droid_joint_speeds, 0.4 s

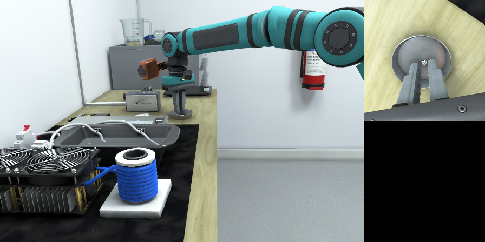R joints -5 44 54 0 82 7, 1054 82 33, 0 0 -100, 4 100 0, 13. Camera 180 766 328, 75 -59 -29, -63 -78 -4

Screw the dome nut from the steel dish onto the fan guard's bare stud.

[0.00, 0.01, 0.03, 0.00, -0.03, 0.00, 0.89]
